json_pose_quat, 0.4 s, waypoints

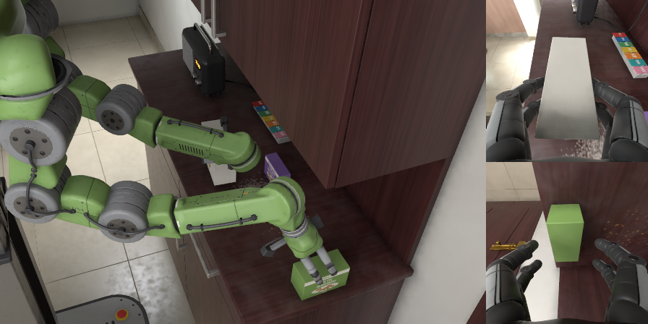R 578 -366 993, 42 1 -91, -2 100 0, 87, tips 18 -52 147, 18 51 147, -18 51 147, -18 -51 147. L 505 71 985, 7 78 -62, 100 -9 0, 58, tips 18 38 146, 18 -36 146, -18 -36 146, -18 38 146. Camera 132 -980 1942, 29 69 -67, 93 -37 3
{"right": {"position": [0.578, -0.366, 0.993], "rotation": [0.216, -0.008, 0.976, 0.002], "gripper": 0.087, "thumb": [0.018, -0.052, 0.147], "index": [0.018, 0.051, 0.147], "middle": [-0.018, 0.051, 0.147], "ring": [-0.018, -0.051, 0.147]}, "left": {"position": [0.505, 0.071, 0.985], "rotation": [0.294, -0.665, -0.608, -0.320], "gripper": 0.058, "thumb": [0.018, 0.038, 0.146], "index": [0.018, -0.036, 0.146], "middle": [-0.018, -0.036, 0.146], "ring": [-0.018, 0.038, 0.146]}}

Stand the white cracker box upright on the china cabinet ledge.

{"right": {"position": [0.577, -0.366, 0.993], "index": [0.018, 0.052, 0.147], "middle": [-0.018, 0.052, 0.147], "ring": [-0.018, -0.052, 0.147]}, "left": {"position": [0.495, 0.013, 0.993], "rotation": [0.220, -0.777, -0.454, -0.376], "gripper": 0.043, "thumb": [0.018, 0.023, 0.143], "index": [0.018, -0.012, 0.141], "middle": [-0.018, -0.012, 0.140], "ring": [-0.018, 0.014, 0.141]}}
